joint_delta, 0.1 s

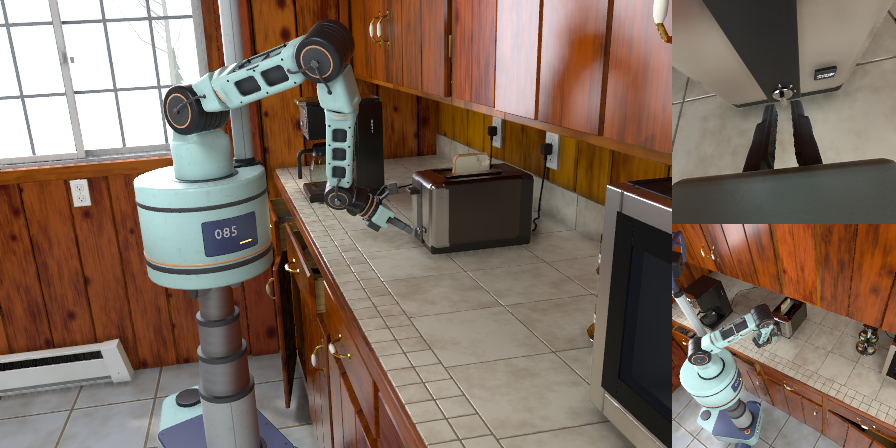R joints -22 67 25 128 -13 -59 -31, 347 433 43, 35 75 -56, 91 -42 0, 15. Torso joints 328. Camera 1485 -566 546, -80 53 -30, 57 82 -5

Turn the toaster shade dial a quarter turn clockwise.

R494518500476493494500500
